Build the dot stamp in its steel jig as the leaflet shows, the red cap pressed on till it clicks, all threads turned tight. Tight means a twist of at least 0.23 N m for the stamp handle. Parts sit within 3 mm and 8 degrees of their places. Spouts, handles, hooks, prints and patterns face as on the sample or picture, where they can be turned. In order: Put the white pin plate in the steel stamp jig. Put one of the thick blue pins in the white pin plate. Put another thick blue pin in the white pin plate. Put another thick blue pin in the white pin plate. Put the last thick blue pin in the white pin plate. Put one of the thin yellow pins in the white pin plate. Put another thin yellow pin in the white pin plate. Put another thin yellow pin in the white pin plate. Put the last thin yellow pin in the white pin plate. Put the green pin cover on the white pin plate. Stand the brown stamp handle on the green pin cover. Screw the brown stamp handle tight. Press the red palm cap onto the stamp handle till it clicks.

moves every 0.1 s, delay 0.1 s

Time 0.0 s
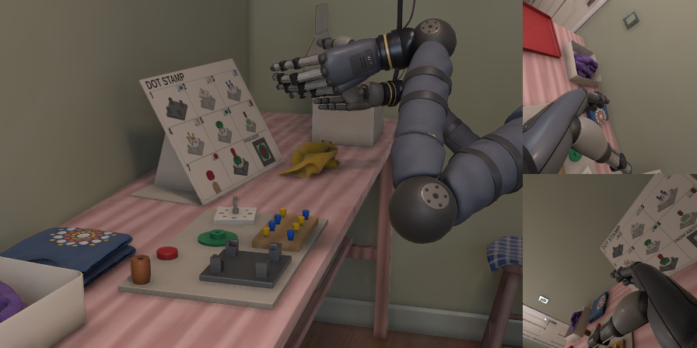C515 R545571715448494415415503552096t515488623i521606624m504606625r487607622l472604602e647621709 L517535585430506571566467568096t515512623i521394624m504394625r487393622l472396602e557580513

hold
B505500500
B518500500
B531500500
B536500500
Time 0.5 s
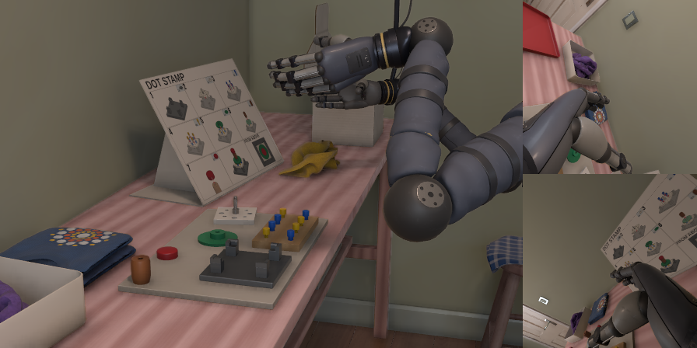C515 R540570718447494415415503552096t515488623i521606624m504606625r487607622l472604602e641621712 L512534587430505571566468567096t515512623i521394624m504394625r487393622l472396602e550580516

B529500500
B515500500
hold
hold
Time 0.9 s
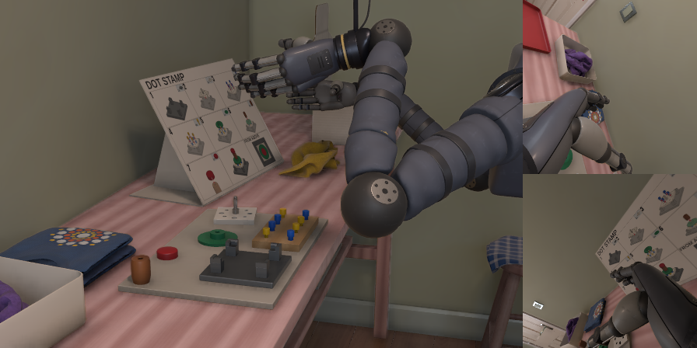C515 R529572722448495415415504552096t515488623i521606624m504606625r487607622l472604602e633621715 L500536592430506571566467568096t515512623i521394624m504394625r487393622l472396602e543580519

hold
hold
hold
hold
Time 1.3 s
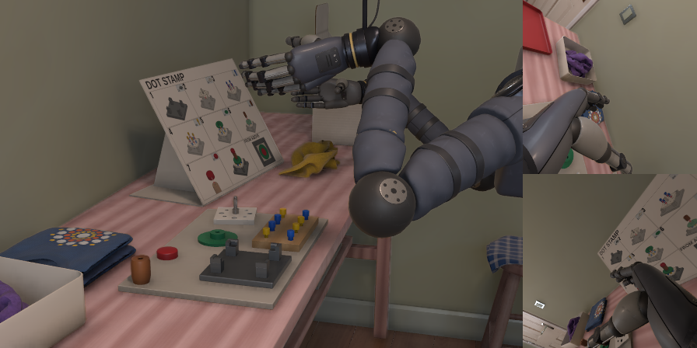C515 R531571721447495415415504552096t515488623i521606624m504606625r487607622l472604602e633621715 L502535591430506571566467568096t515512623i521394624m504394625r487393622l472396602e543580519

hold
hold
Lr500501500
Li501500500m501500500r500518501l500505503
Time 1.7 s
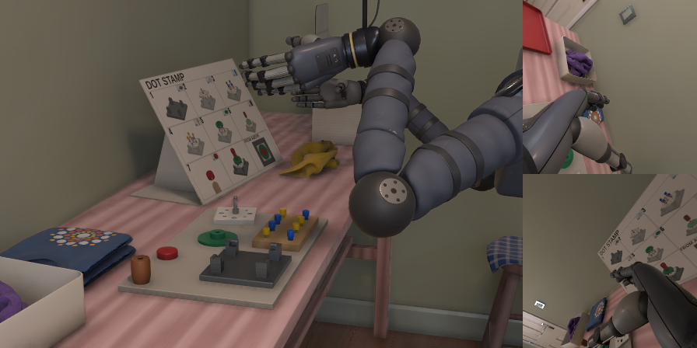C515 R532571721448494415415503552096t515488623i521606624m504606625r487607622l472604602e633621715 L503535591430506571566467567096t515512623i521394624m504394625r487393622l472396602e543580519

Li502500500r501547490l503533506
Li502500500m502500500r502562461l507560489
Lr502543450l507556460
Lr501516459l502528455
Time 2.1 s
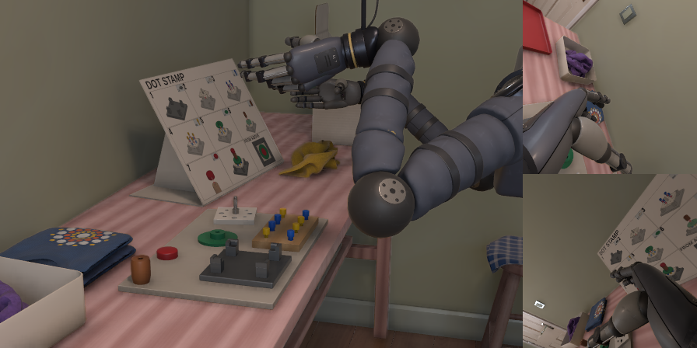C515 R532571721448494415415503552096t515488623i521606624m504606625r487607622l472604602e633621715 L503535591430506571566467568096t515512623i523395624m506394625r489454596l477447601e543580519

Ll501505473
Lr501500494
L500500501r501500498l501500498
L499504507498501500500l501500498
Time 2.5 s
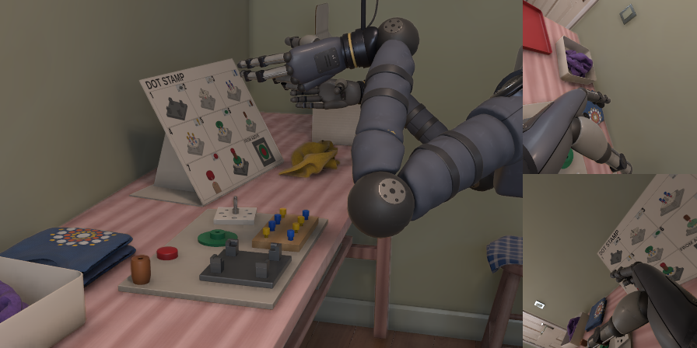C515 R531571721448494415415503552096t515488623i521606624m504606625r487607622l472604602e633621715 L503535591430506571566467568096t515512623i523394624m506394625r490460567l479462563e543580519

L496508516496502499500r500500499
L493512525493504498500l500500498
L492515531489506498500
L492517532487508498500
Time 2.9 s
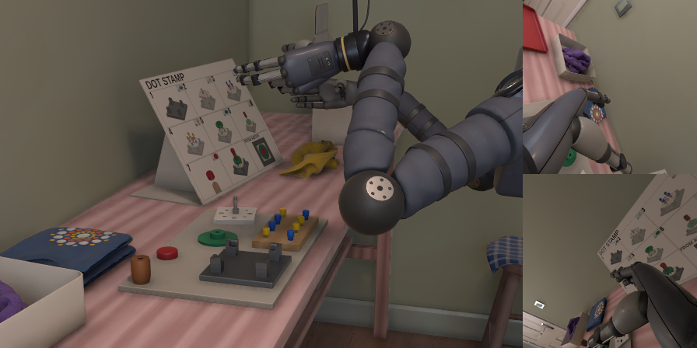C515 R531571721447494415415503552096t515488623i521606624m504606625r487607622l472604602e633621715 L500540601435515574569473567096t515512623i523394624m506394625r490460566l479462561e539581526

L492517531485509498500l500499499
L492516530484509497500
L492517530484509497500e491494516
L492518531485509497500e491494516
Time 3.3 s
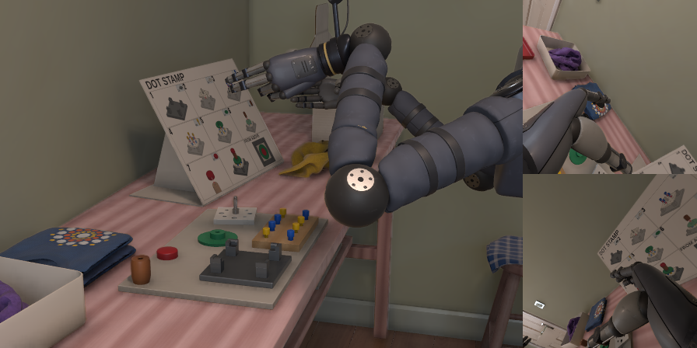C515 R531571721447495415415503552096t515488623i521606624m504606625r487607622l472604602e633621715 L497549615446535576577485562096t515512623i523394624m506394625r490460566l479461560e535580533

L493518530485509497500
L493518529484510497500
L492519529484510497500
L492521528485509497500
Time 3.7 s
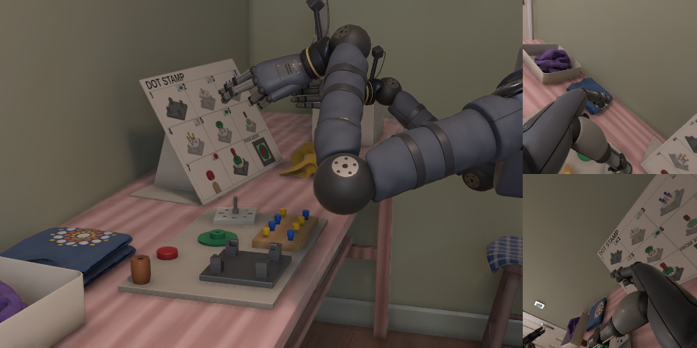C515 R531571721447494415415503552096t515488623i521606624m504606625r487607622l472604602e633621715 L494557626458553573584494553096t515512623i523394624m506394625r490460566l479461560e532578539

L493521528485509497500
L493522528485509497500
L493523527485509498500
L493525526484509498500
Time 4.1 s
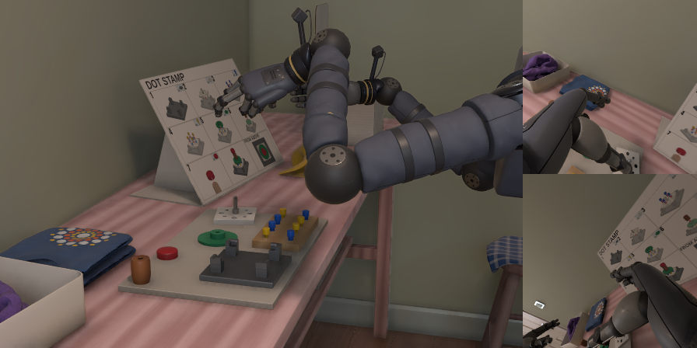C515 R531571721447494415415503552096t515488623i521606624m504606625r487607622l472604602e633621715 L491567638470571564591501542096t515512623i523394624m506394625r490460566l479461560e529577549

L493525525484509497500
L494526524485509497500e497495521
L495527523485509498500e497493519
L495529521485509498500e498495521
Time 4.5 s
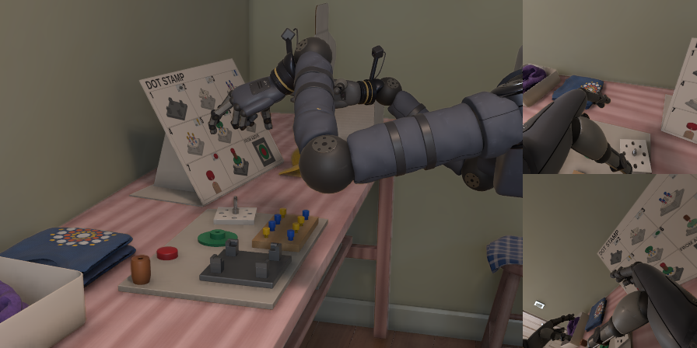C515 R531571721447494415415503552096t515488623i521606624m504606625r487607622l472604602e633621715 L489579649481586548596505528096t515512623i523394624m506394625r490460566l479461560e527575559

L495530520485509497500
L495531519485509497500
L496533517484509497500
L497533514484509498500
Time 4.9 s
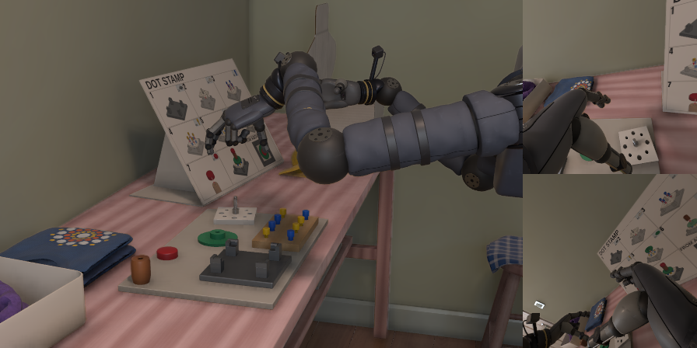C515 R531571721447494415415503552096t515488623i521606624m504606625r487607622l472604602e633621715 L487595657492596525599505511096t515512623i523394624m506394625r490460566l479461560e527574571

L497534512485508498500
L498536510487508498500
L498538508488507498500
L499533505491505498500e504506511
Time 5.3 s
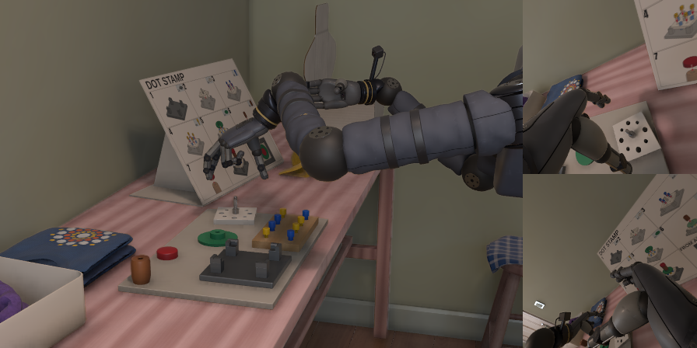C515 R531571721447494415415503552096t515488623i521606624m504606625r487607622l472604602e633621715 L486609661497600507600503499096t515512623i523394624m506394625r490460566l479461560e528576577

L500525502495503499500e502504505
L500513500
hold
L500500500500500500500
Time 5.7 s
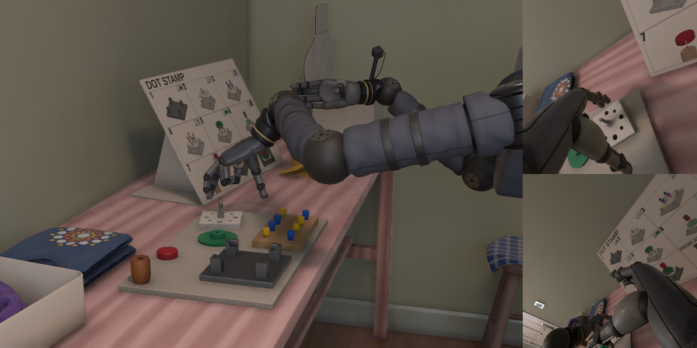C515 R531571721448494415415503552096t515488623i521606624m504606625r487607622l472604602e633621715 L485618661499600500600501495096t515512623i523394624m506394625r490460566l479461560e529578581

hold
L500499500
L495498497
L489497493500499500500
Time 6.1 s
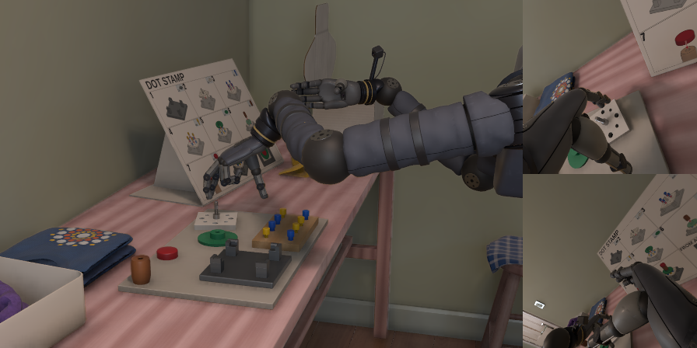C515 R531571721448494415415503552096t515488623i521606624m504606625r487607622l472604602e633621715 L485618661499600500600501495096t515512623i523394624m506394625r490460566l479461560e529578581

L482496488500498500500
L478496486500498500500
L481499488500498500500
L487503492
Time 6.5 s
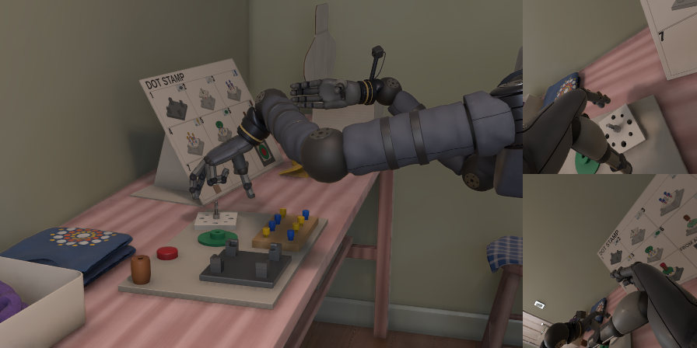C515 R531571721448494415415503552096t515488623i521606624m504606625r487607622l472604602e633621715 L477617656499600500600501497096t515512623i523394624m506394625r490460566l479461560e528577579

L493503495500499501500
hold
hold
hold
L501501500
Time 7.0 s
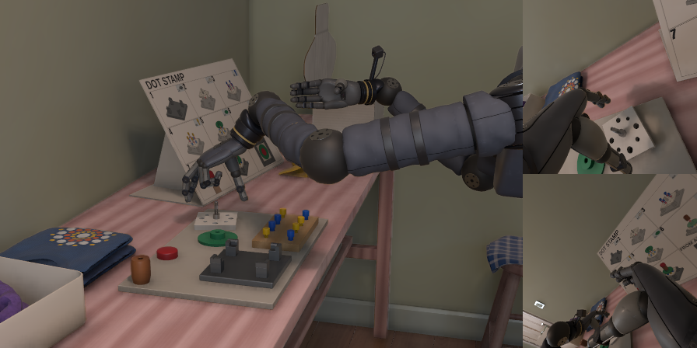C515 R531571721448494415415503552096t515488623i521606624m504606625r487607622l472604602e633621715 L475618655498600500600502499096t515512623i523394624m506394625r490460566l479461560e528577578

L501503500
L500505499
L500506499
L500506499
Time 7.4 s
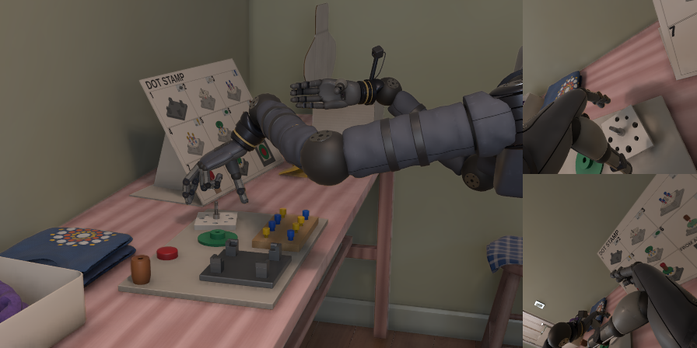C515 R531571721448494415415503552096t515488623i521606624m504606625r487607622l472604602e633621715 L475620654498600500600502499096t515512623i523394624m506394625r490460566l479461560e528578578

L501505499
L501505499
L500506500
L500506500
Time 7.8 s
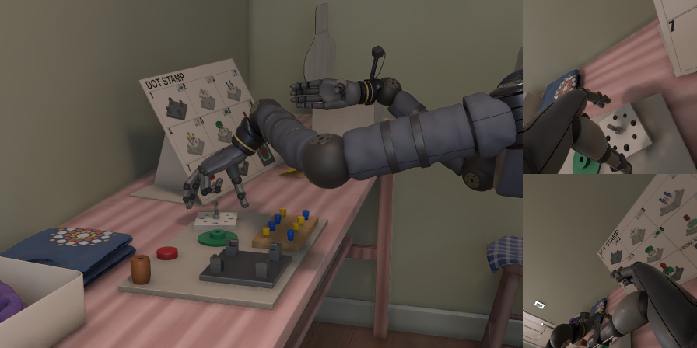C515 R531571721448494415415503552096t515488623i521606624m504606625r487607622l472604602e633621715 L475622654498600500600502499096t515512623i523394624m506394625r490460566l479461560e529579577

L500505500
L500505500
L500505500
L501505500
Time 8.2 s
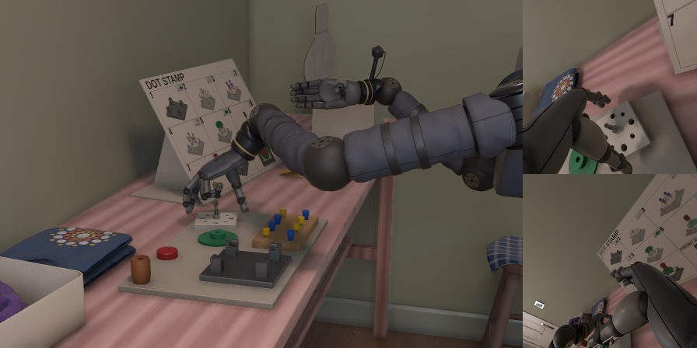C515 R531571721448494415415503552096t515488623i521606624m504606625r487607622l472604602e633621715 L475624654498600500600502499096t515512623i523394624m506394625r490460566l479461560e529580577

L500506499
L500506499
L500506499
L500505500
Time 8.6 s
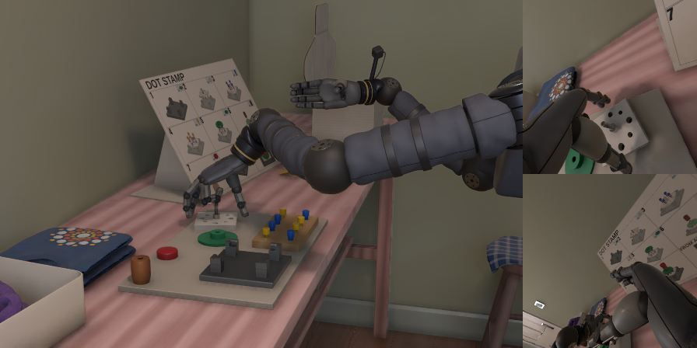C515 R531571721448494415415503552096t515488623i521606624m504606625r487607622l472604602e633621715 L475627654498600500600502499096t515512623i523394624m506394625r490460566l479461560e529582577

L500505500
L500505500
L500506500
L500506500
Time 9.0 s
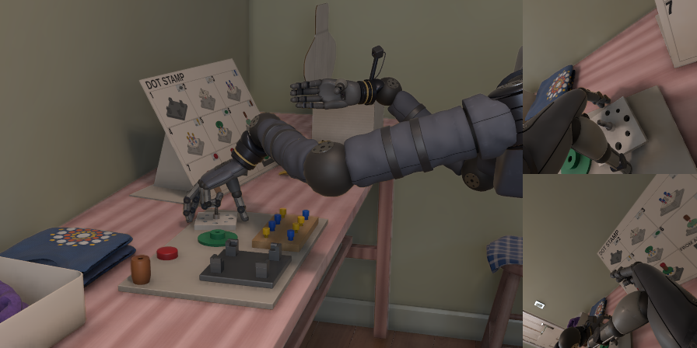C515 R531571721448494415415503552096t515488623i521606624m504606625r487607622l472604602e633621715 L475629654498600500600502499096t515512623i523394624m506394625r490460566l479461560e530582577

L501505500
L501506500e500500501
L500508500499500499500e500498501
L500500500500500499500e500501500
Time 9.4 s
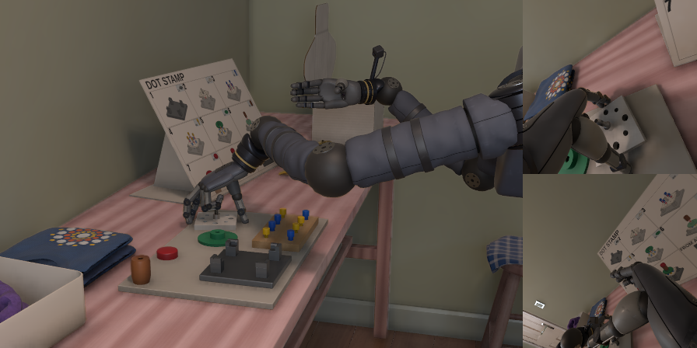C515 R532571721448494415415503552096t515488623i521606624m504606625r487607622l472604602e633621715 L475630654497600500600503499096t515513623i523394624m506393625r490460566l479461560e530582578

hold
hold
hold
hold
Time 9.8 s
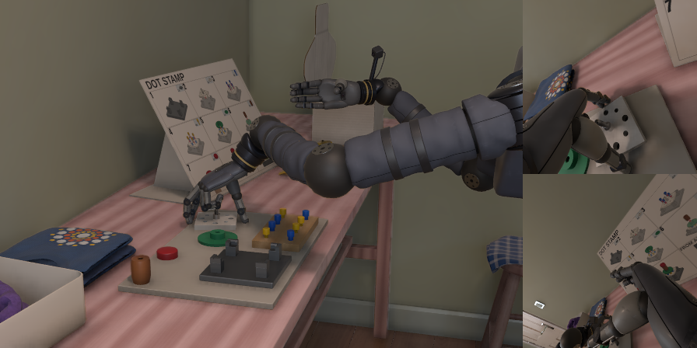C515 R531571721448494415415503552096t515488623i521606624m504606625r487607622l472604602e633621715 L475630654498600500600502499096t515512623i523394624m506394625r490460566l479461560e530583577

hold
L500501499499500499500t500495501i500508501m500505500
hold
Lt500495501i501507500m500506500
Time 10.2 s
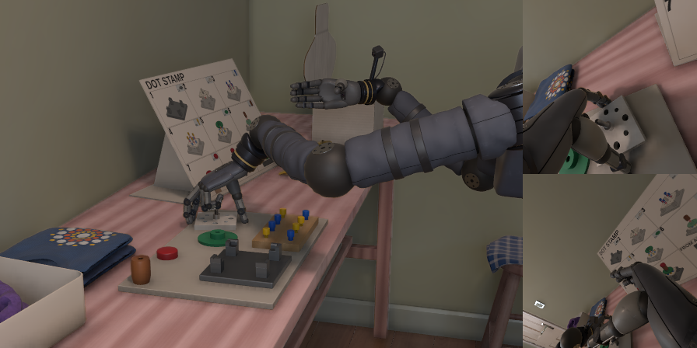C515 R532571721448494415415503552096t515488623i521606624m504606625r487607622l472604602e633621715 L475630654498600499600502499096t515509624i523401625m507395625r490460566l479461560e530583578

Lt500493501i501500500m500506501
Lt500493500i500498500m500507500
Lt500494500
Lt500494500m500506500
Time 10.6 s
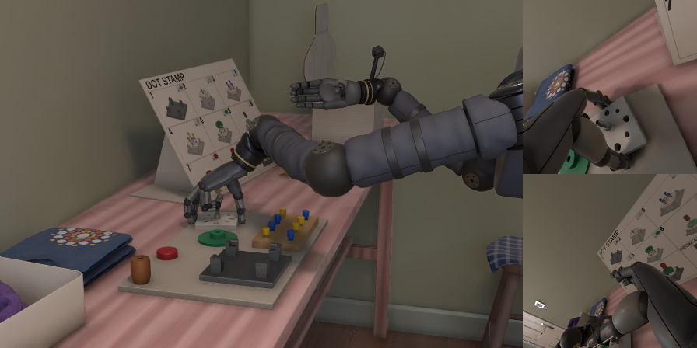C515 R532571721448494415415503552096t515488623i521606624m504606625r487607622l472604602e633621715 L475630654499600499600501499089t515504624i524401625m507400625r490460566l479461560e530583578

Lt500492501m500506501
Lt500492501m500506501
Lt500496501i500502501m500502501
Lt500490501i500505501m500505500r500500499l500500499
Lt501483501i500508501m500509500r500500497l501500497
Lt501478500i500509501m500511500
Lr500500497l501499497
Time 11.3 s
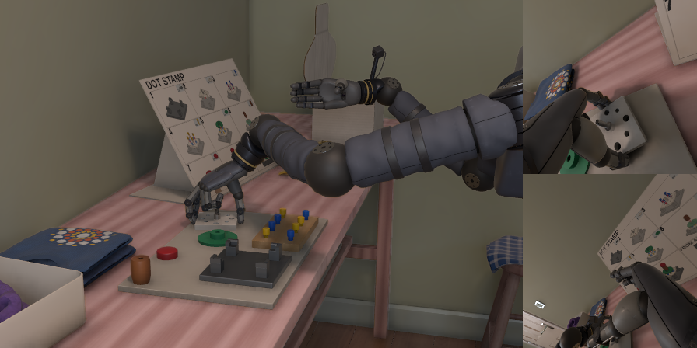C515 R532571721448494415415503552096t515488623i521606624m504606625r487607622l472604602e633621715 L475630654499600499600501499084t515502624i524403626m507403625r490460564l479461558e530583578

L499499500r500500497l501500497
L499494500i499508501r500500497l500500498
L500487498r500500497l500500498
L502479493501501500500
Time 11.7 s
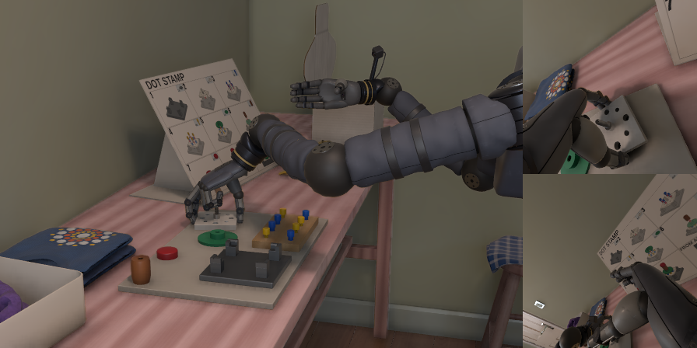C515 R531571721448494415415503552096t515488623i521606624m504606625r487607622l472604602e633621715 L475629654499600499600501499083t515500624i524402625m507402625r491460561l479461555e529582577

L505475483500502500500m499511500r500499497l500499498
L508475469500504500500
L510478459500505500500
L512483453500505500500m500511500r499499498l500499498
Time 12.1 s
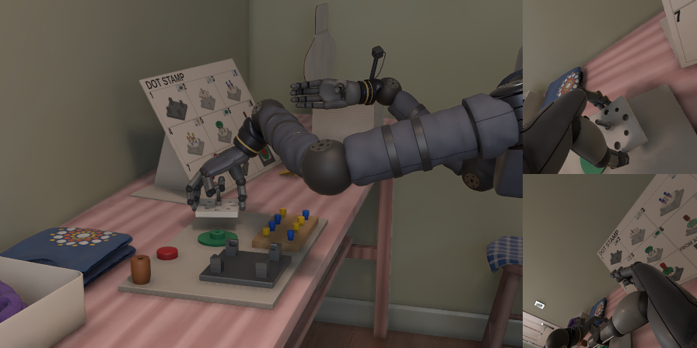C515 R531571721448494415415503552096t515488623i521606624m504606625r487607622l472604602e633621715 L477619647498600500600502495083t515500624i523402625m506402625r491459558l479460553e528580568

L513486451500506500500e504494445
L514489450500506499500e508492445
L514491450500505499500t500481500i500509501r500498499e512492446
L513494449500505499500
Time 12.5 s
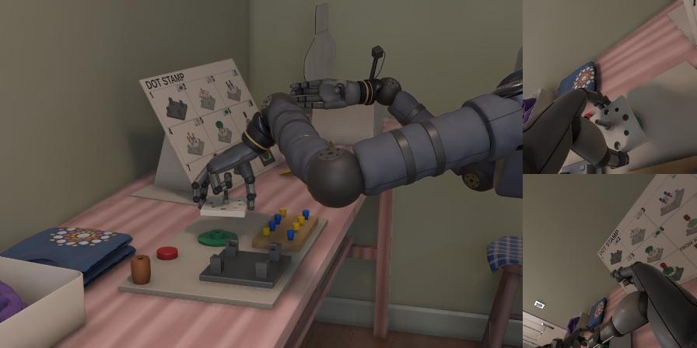C515 R531571721448494415415503552096t515488623i521606624m504606625r487607622l472604602e633621715 L484613623498600500599502486083t515500624i523402625m506402625r490458556l478459551e532577539

L513497449500506499500
L513499449500506500500
L513503451500505500500
L512507455500504499500
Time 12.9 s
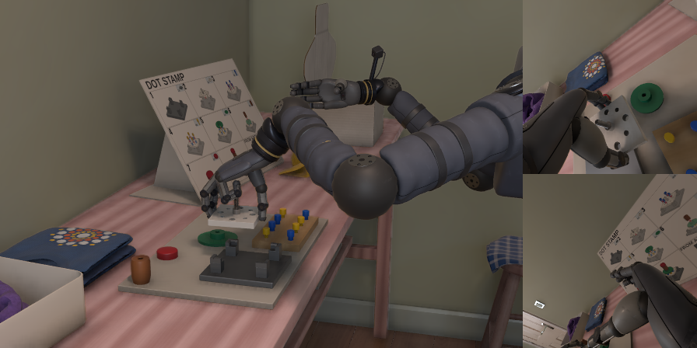C515 R531571721448494415415503552096t515488623i521606624m504606625r487607622l472604602e633621715 L489612601498600500597502478083t515500624i524402625m506402625r490457555l478459551e543573516

L510511464500504499500
L506515478
L503514490499501500500
L501508497
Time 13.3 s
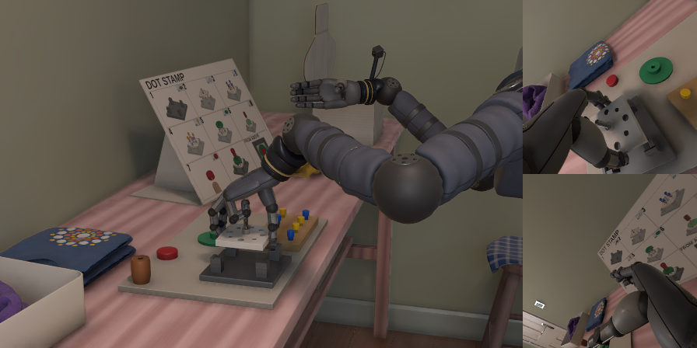C515 R532571721448494415415503552096t515488623i521606624m504606625r487607622l472604602e633621715 L493616588499600501596501473083t515500624i524402625m506402625r490457555l478459551e550570507

hold
hold
hold
L500501499499500500500
L499504499498499501500
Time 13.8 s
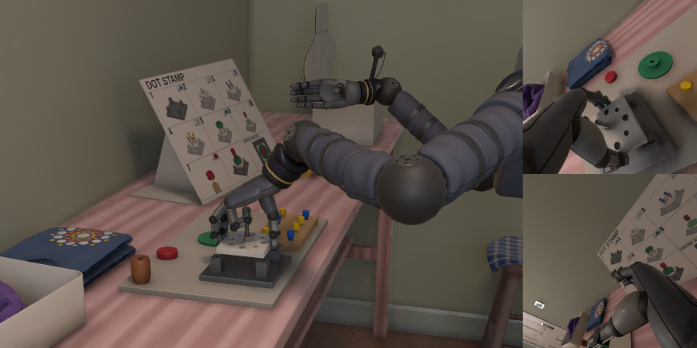C515 R531571721448494415415503552096t515488623i521606624m504606625r487607622l472604602e633621715 L494618587499600500596501473083t515500624i524402625m506402625r490457555l478459551e551571506

L499505500
L500505500499500500500
L500504500
L501504500
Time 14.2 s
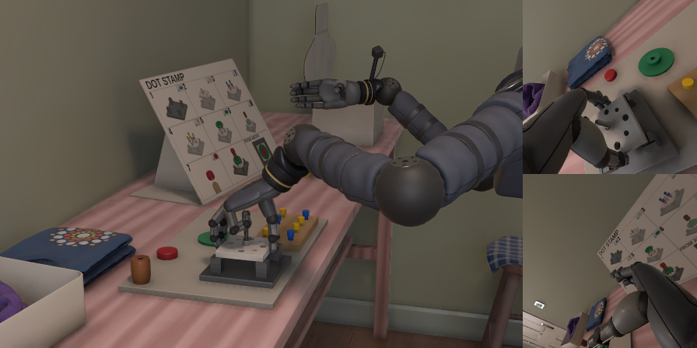C515 R531571721448494415415503552096t515488623i521606624m504606625r487607622l472604602e633621715 L493621587498600497596501474083t515500624i524402625m506402625r490457555l478459551e551572507

L501504500
L500503500t499480501i500509502
L500502500
hold
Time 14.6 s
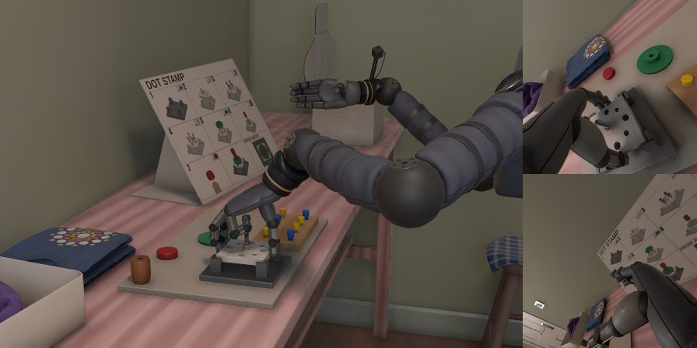C515 R531571721448494415415503552096t515488623i521606624m504606625r487607622l472604602e633621715 L493622587498600497596501474083t515500624i524402626m506402625r490457555l478459551e551572507

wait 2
L500500500t500490501i500505501m500505501
L500498500t501500500i500501500m500501500
Lt500501500i500498500m500499500
L500497500t500502500i500497500m500497500
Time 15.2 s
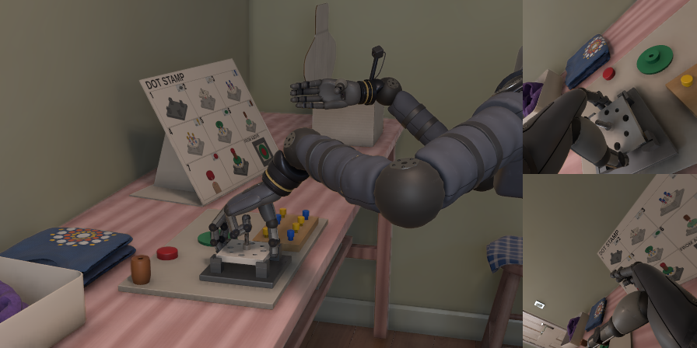C515 R531571721448494415415503552096t515488623i521606624m504606625r487607622l472604602e633621715 L493622587498600497596501474086t515502624i524401626m507401625r490457555l478459551e551572507

L500490500500501501500t500503500m500496500
L501482501499503501500t500508499i500495499m500494500r500501502l500501501
L504477505497507502500i500497499m500496500r500504503l500502505
L507474510495511503500r500501505e495492503
